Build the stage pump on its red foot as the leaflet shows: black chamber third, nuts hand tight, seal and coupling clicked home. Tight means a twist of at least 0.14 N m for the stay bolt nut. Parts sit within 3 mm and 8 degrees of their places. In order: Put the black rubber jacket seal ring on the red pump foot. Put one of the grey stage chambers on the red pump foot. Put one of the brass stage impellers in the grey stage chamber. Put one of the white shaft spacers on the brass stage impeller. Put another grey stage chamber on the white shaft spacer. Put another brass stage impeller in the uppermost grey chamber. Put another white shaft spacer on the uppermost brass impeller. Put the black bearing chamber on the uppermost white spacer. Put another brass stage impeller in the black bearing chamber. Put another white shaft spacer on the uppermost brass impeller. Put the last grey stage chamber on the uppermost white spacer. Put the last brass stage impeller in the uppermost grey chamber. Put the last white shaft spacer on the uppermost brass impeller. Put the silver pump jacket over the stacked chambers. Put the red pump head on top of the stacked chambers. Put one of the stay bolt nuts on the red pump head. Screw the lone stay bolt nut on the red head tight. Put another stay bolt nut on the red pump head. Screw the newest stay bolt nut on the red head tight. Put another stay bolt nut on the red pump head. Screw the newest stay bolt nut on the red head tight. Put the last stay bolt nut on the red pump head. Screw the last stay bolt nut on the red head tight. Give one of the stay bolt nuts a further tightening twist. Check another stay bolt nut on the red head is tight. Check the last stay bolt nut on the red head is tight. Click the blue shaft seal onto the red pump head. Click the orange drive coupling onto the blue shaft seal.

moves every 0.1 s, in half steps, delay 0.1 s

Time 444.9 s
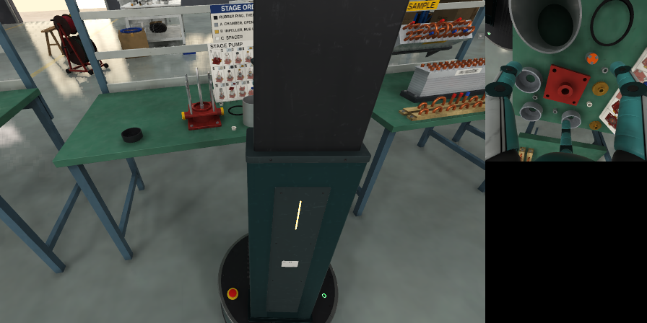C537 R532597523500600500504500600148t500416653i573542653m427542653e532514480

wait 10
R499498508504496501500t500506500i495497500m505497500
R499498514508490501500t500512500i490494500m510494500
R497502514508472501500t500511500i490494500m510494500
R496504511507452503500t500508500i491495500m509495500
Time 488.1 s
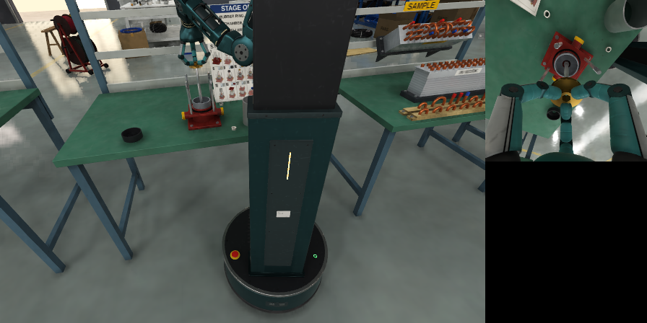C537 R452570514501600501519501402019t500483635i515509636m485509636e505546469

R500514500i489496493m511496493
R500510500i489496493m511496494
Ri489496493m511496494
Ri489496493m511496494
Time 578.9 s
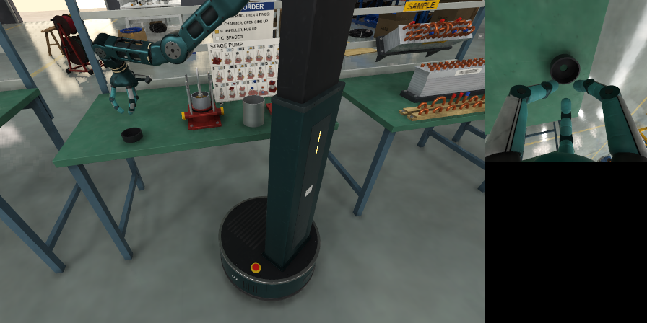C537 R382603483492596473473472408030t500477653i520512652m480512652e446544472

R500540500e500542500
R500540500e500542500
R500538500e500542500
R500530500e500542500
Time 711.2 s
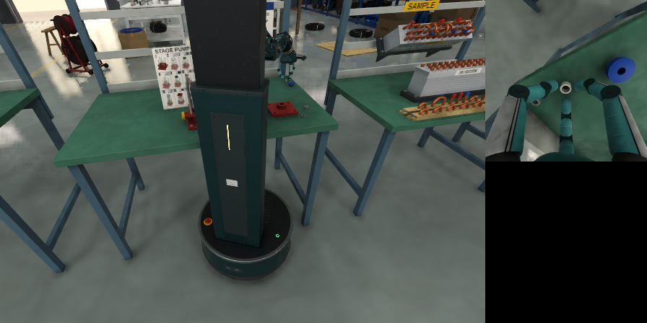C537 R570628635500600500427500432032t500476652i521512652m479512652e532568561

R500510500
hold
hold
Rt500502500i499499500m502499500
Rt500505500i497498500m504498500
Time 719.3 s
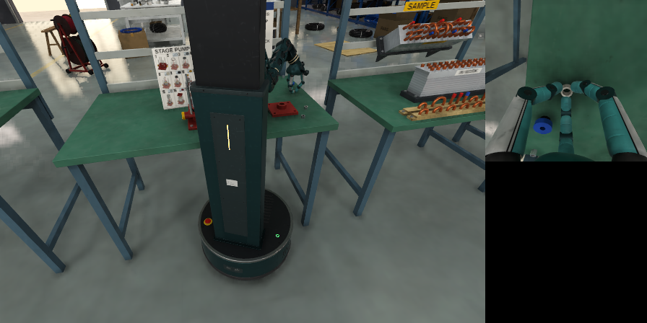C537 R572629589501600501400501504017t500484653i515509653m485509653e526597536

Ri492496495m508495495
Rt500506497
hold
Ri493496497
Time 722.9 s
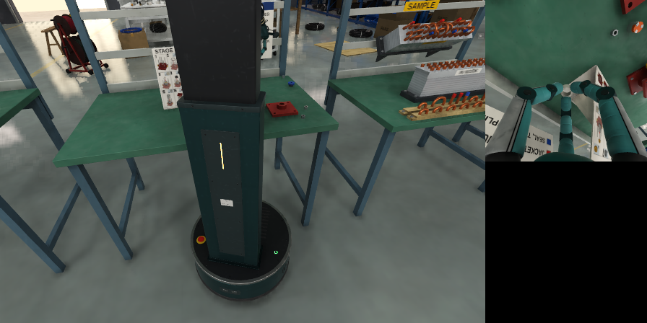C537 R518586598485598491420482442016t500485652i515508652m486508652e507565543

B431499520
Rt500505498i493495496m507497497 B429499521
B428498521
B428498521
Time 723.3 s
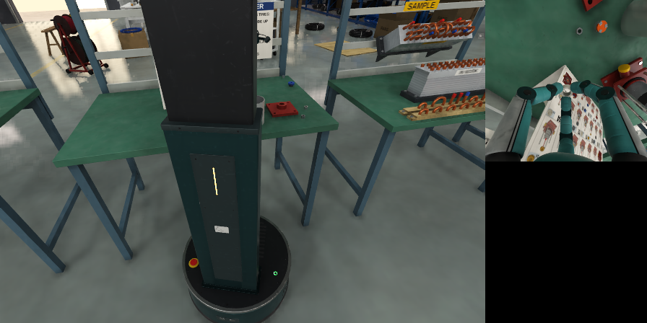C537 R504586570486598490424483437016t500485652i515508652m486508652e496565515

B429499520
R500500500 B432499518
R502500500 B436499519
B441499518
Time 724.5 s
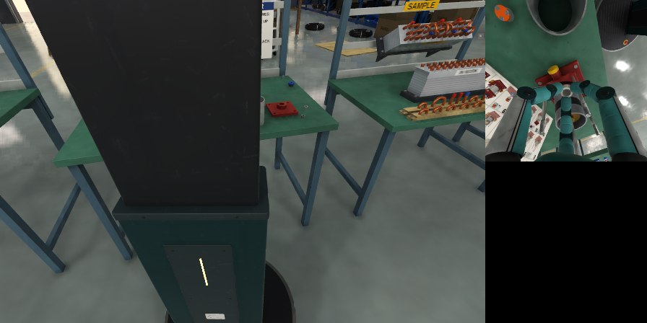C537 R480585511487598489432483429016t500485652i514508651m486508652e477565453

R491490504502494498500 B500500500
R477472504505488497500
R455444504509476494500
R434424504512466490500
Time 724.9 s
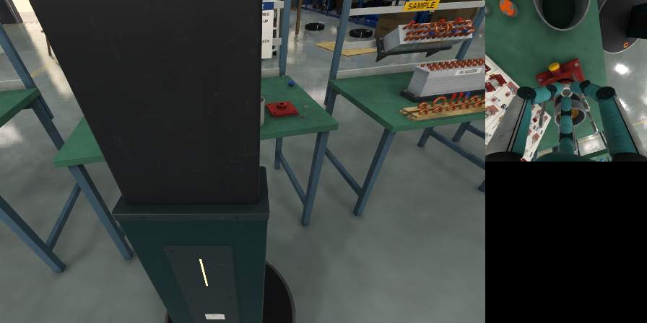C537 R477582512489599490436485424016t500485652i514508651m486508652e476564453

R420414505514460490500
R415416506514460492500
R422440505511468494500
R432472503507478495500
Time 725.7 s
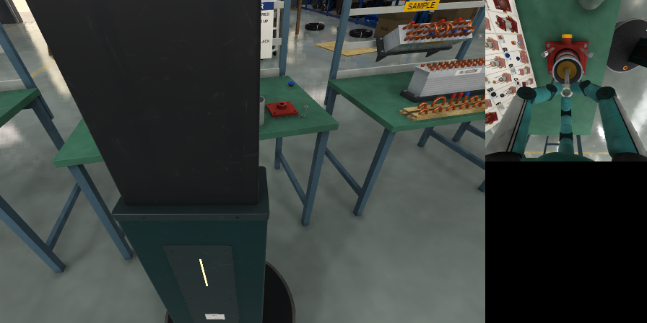C537 R451566515501600501467501406016t500485652i514508651m486508652e458555454

R500500500i494495497
hold
R500502500
R502508498
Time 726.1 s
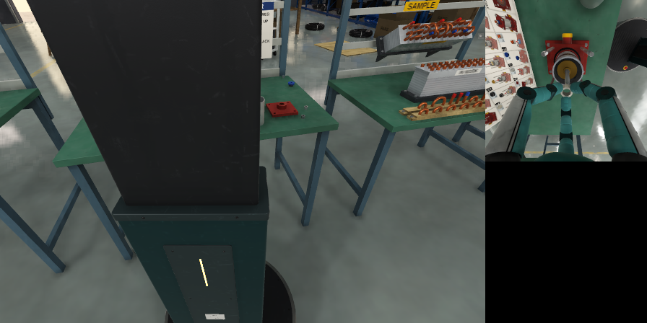C537 R451566515500600501467501406016t500485652i514508652m486508652e458556454

R505518497
R504522499
R502528500500500502500
R500542500
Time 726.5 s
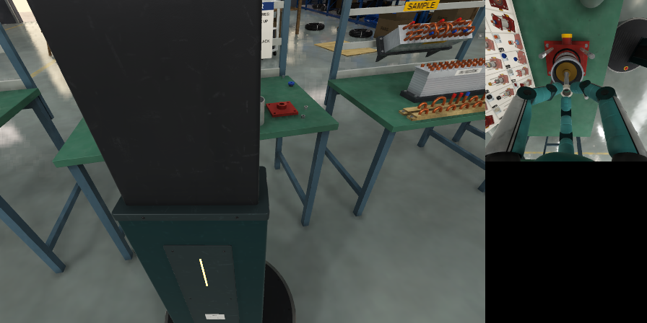C537 R452570514500600501467501406016t500485652i514508652m486508652e459558453

R500556500
R500562500i494495497
R500560500i494495497
R500546500i494495497
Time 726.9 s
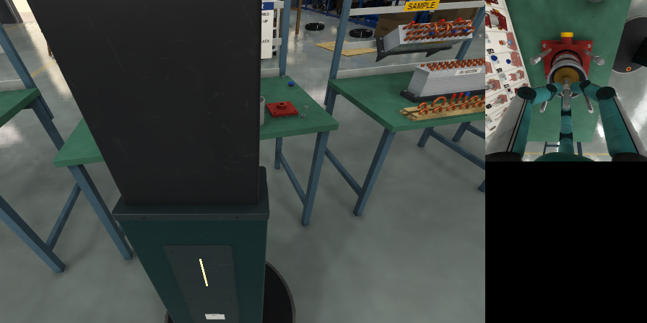C537 R452581514499600500467500406016t500485652i515508652m486508652e460565450

R500530500i494495497
R500512500i494495497
Ri494495497
Ri494495497
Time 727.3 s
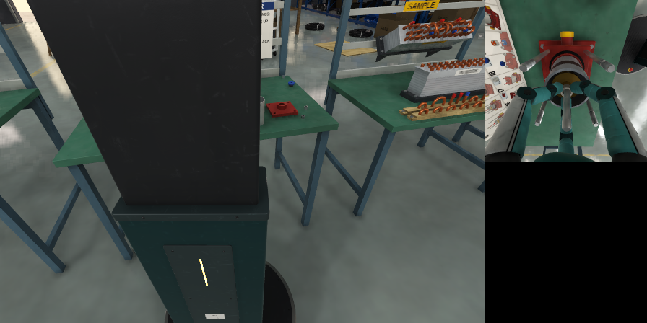C537 R452587515499600501467500406016t500485652i515508652m486508652e460569447

Ri494495497
Rt500504498i495496498m505497498
Rt500501499i498499499m502499499
Rt500499500i501500500m499500500
Rt500499500i501501500m499501500
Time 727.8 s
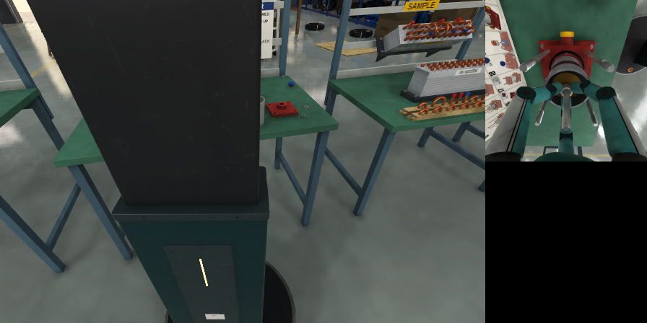C537 R452586514499600501467500406017t500484652i515509652m485509652e460570447

Rt500498500i502501500m498501500
Rt500497500i502501500m498501500
Rt500497500i503501500m497501500
Rt500496500
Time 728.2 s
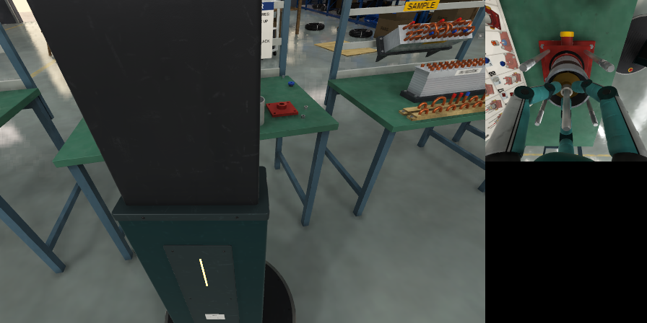C537 R452586514499600501467500406022t500481652i517510652m483510652e460570447

hold
hold
R500498500
R500482500
R500460500
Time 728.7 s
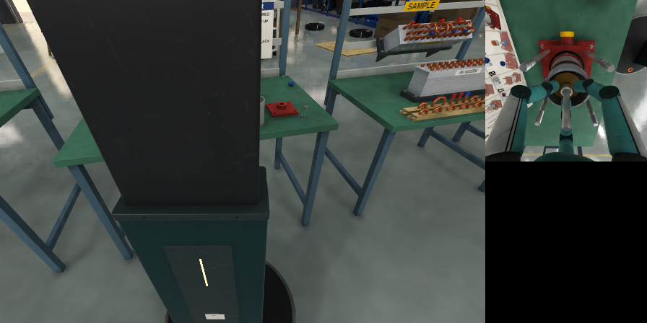C537 R452586514499600501467500406027t500478652i519511652m481511652e460569447

R500426500
R500404500
R500414500
R500442498
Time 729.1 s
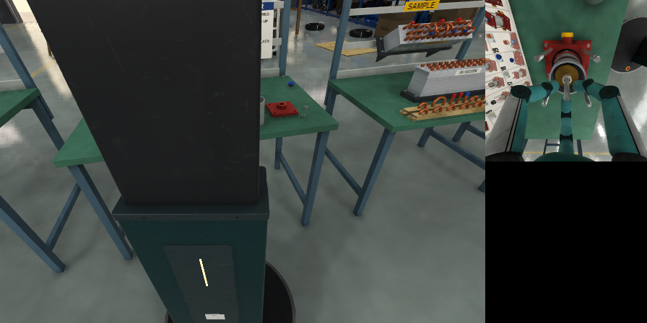C537 R452573515499600501467501406027t500478652i519511652m481511652e459561452

R500470500
R500490500
hold
hold
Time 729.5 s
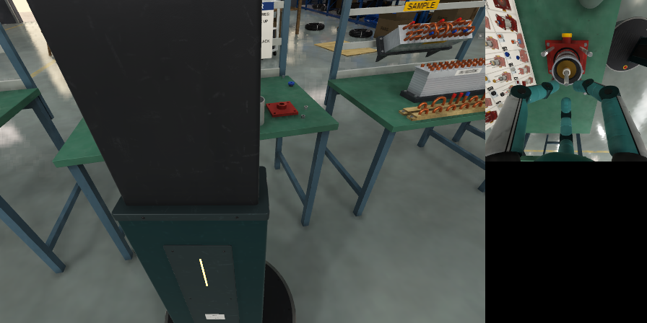C537 R452565514499600501467500406027t500478652i519511652m481511652e458555454

R508500501500512498500t500494500i506503500m494503500
R517498505500524498500t500488500i510506500m489506500
R531502508502544498500t500484500i514508500m486508500
R547510509503564496500t500483500i515509500m485509500
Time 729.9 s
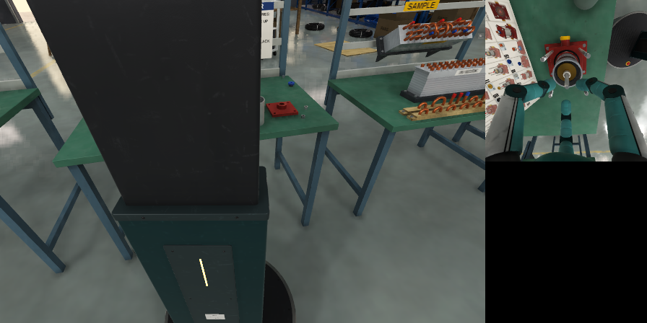C537 R454564515500600501456501410044t500469652i526515652m474515652e458554454

R562518508503574494500t500483500i516509500m484509500
R572522506503574494500t500483500i516509500m484509500
R582528499503554493500t500483500i516509500m484509500
R589534491503530493500t500484500i515509500m485509500
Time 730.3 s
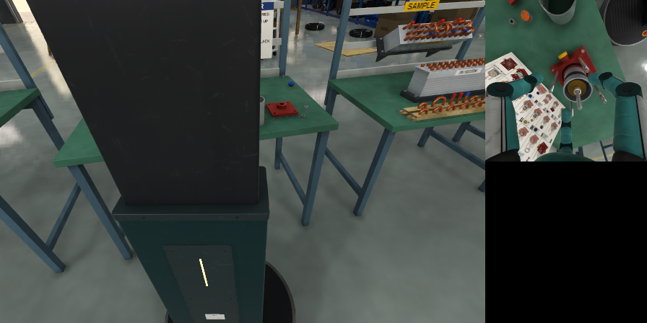C537 R468568516504600502417505444088t500447652i545526653m455526653e461553455

R601546483501512496500
R608556478500504500500
R611564474499502504500
R607566472497502507500
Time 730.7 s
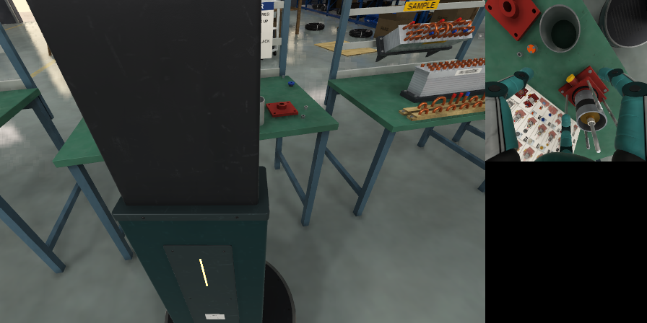C537 R489579512506600503413507452115t500434652i557533653m443533653e472564453

R599566470497500507500
R587564472497500506500
R559552479499500504500
R531536488500500502500
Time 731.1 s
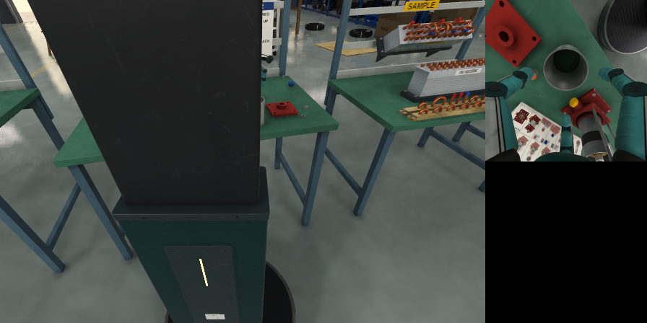C537 R509593506501600500412501452116t500434652i557533652m443533653e486575446

R511518494
R502506498
hold
hold
R498512500
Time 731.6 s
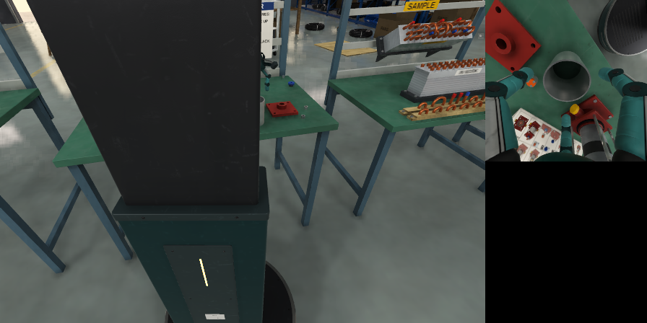C537 R511596505500600501412501452116t500434652i557533652m443533653e489578444

R496524499
R496532497
R498532500500500502500
R500532500
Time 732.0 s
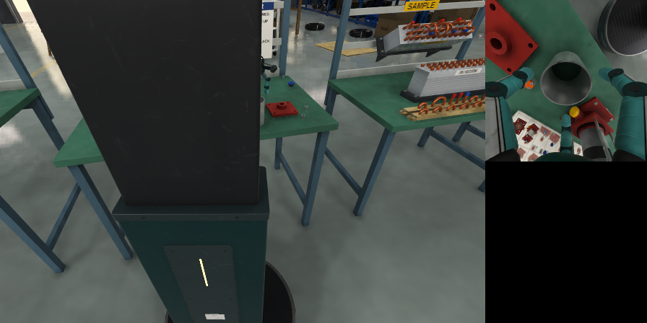C537 R511600504500600501412501452116t500434652i557533652m443533653e488580442

R502530500
R500524500
R500520500
R500512500
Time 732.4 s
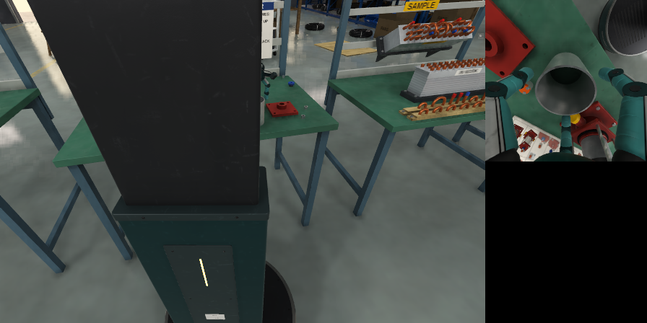C537 R511606504499600500412500452116t500434652i557533652m443533653e488583440

hold
hold
Rt500504500i498499500m502499500
Rt500507500i496498500m504498500
Rt500505500i496497500
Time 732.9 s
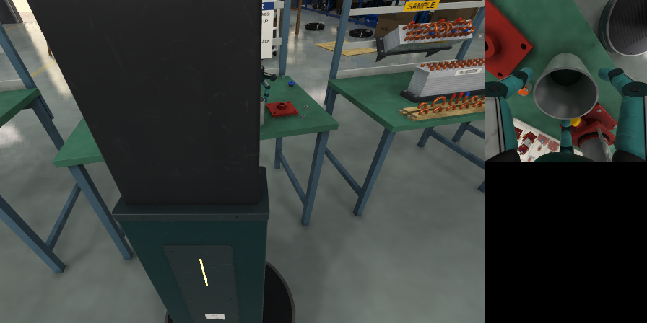C537 R511608504500600500412500452113t500436652i556533652m444533653e488584439

Ri496497500m504498500
Ri496497500m504498500
Rt500501500i496497500m504498500
Rt500502500i496497500m504498500
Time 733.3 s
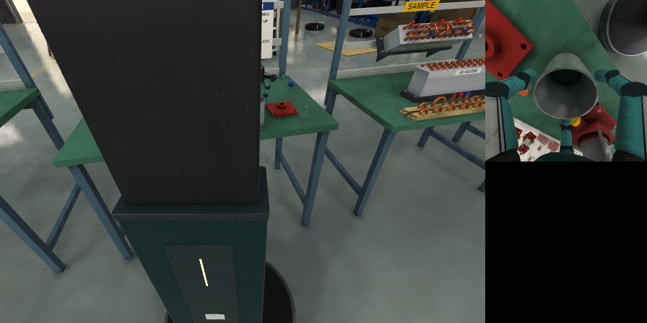C537 R511608504500600500412500452103t500439652i551529652m448530653e488584439

Rt500503500i496497500m504498500
Rt500504500i496497500m504498500
Ri499500500m504498500
Rt500503500m501500500
Ri494497500m505497500
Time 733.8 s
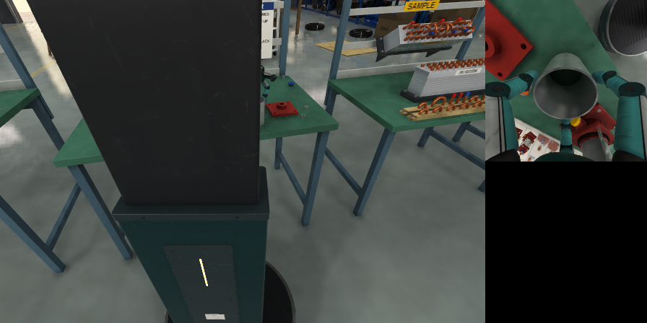C537 R511608504500600500412500452094t500443652i548528652m452527653e488584439

Rt500509500i486492499m513493499
Rt500515499i478487497m521488497
Rt500516498i478487496m521488496
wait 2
R500488500t500515499
R500474500
R500456500
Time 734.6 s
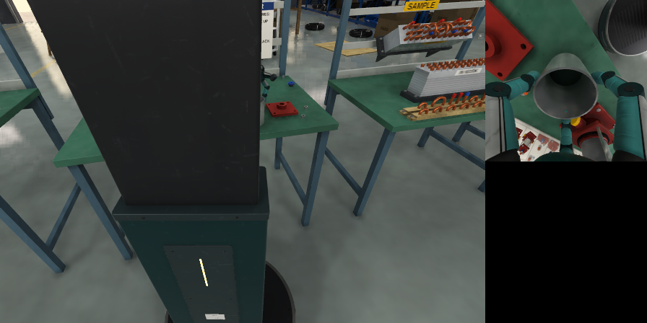C537 R511607504499600500412499452091t500445652i546527653m454527652e488583440

R496438501
R483418505500492498500
R466406510501482496500
R448398515503474496500i481489497
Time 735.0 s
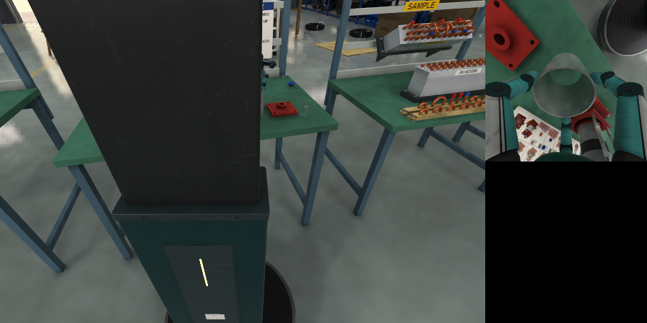C537 R509593505500600500414501449091t500444653i545526652m454527652e488578444

R435394520503470494500
R427394521503468494500
R423396520503466494500
R421398518503464494500
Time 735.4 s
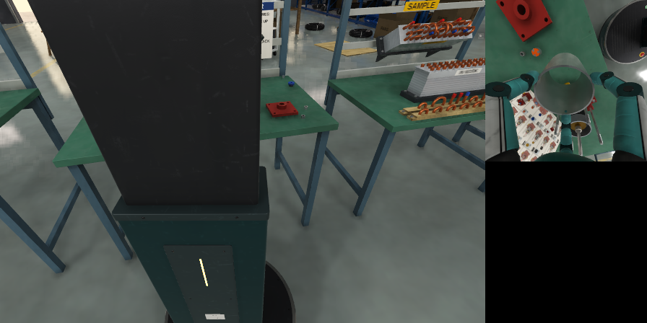C537 R495572510504600503428505431091t500444653i544525652m453527652e481566452

R419400517501462496500
R415404516500464498500
R412410514500466500500i483489497m521487497
R404422510498468502500m521487497
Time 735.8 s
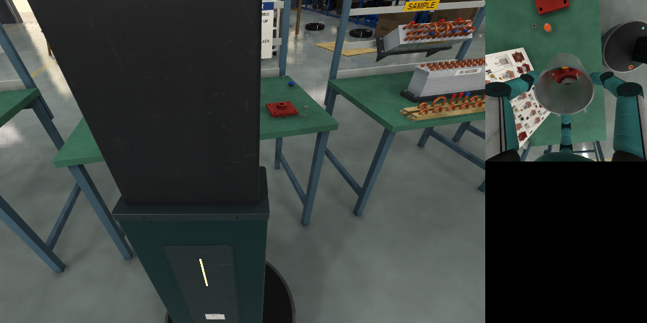C537 R477551514506600505449507414091t500444653i544525652m453527652e471551458

R401436508495470505500m520486497
R406462500495478507500m520486496
R422490493495488507500m521486496
R447514490497496506500m521486496
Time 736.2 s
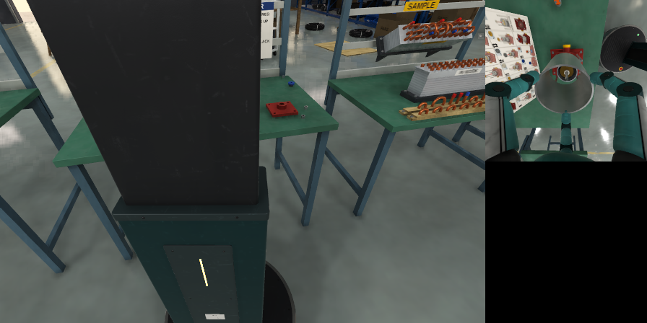C537 R457541515502600501466502406091t500444653i544525652m453527653e461536459

R471520492499500504500m520485496
R491514496m520485496
R498502500500500502500i483489497m520485496
Rm520485496
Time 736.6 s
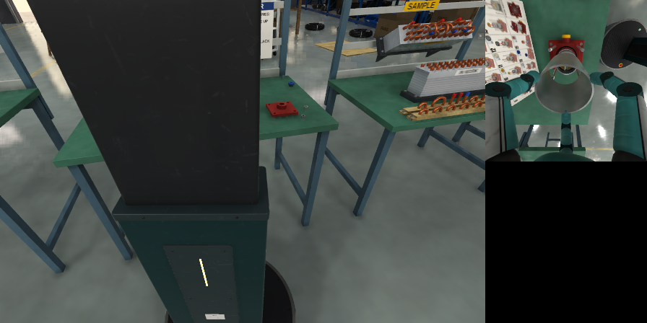C537 R452544514500600500466500406091t500444653i544525652m453527653e457538458

Ri483489497m520485496
Ri483489497m520485496
Ri483489497m520484496
Ri483489497m520484496
R502496498i483489497m520484496
Ri483489497m520484496
Ri483489497m519484496
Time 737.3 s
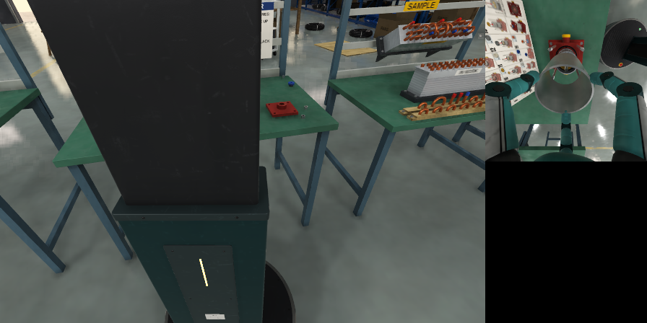C537 R452544514500600500466500406091t500444653i544525652m453527653e457538458

Ri483489497m519484496
Ri483489497m519483496
Ri483489497m519483496 B502500502
Ri483489497m519483496 B508500507
Ri483489497m519483496 B517500516
